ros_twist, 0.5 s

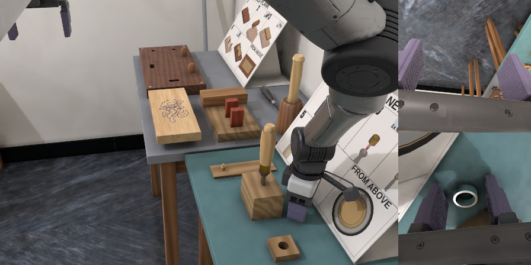R 222 -592 17, 0 0 -100, -77 64 0, 48. L 443 -71 387, 0 0 -100, 0 -100 0, 94. Camera -376 -237 623, 83 -17 -53, -19 -98 0

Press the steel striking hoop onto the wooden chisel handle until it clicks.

right_twist: {linear: {x: 0.001, y: 0.000, z: -0.001}, angular: {x: 0.00, y: 0.00, z: 0.00}}
right_gripper: {position: 0.010}
left_twist: {linear: {x: 0.000, y: 0.000, z: 0.000}, angular: {x: 0.00, y: 0.00, z: 0.00}}
left_gripper: {position: 0.094}
